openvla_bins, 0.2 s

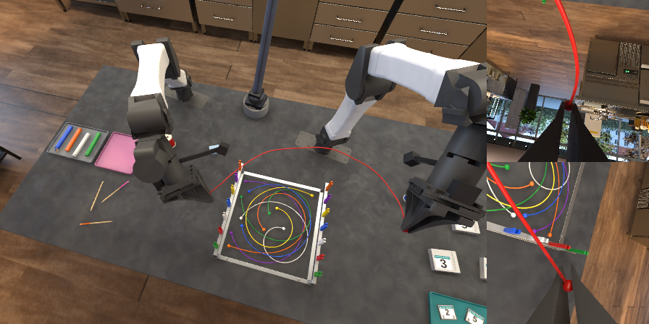R -85 90 630, 36 80 47, 23 42 -88, 7. L 305 119 464, -32 91 26, 91 38 -19, 8. Camera 820, -2 -44 -90

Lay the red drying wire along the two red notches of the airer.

106 130 125 128 130 143 12 136 144 136 139 109 109 15
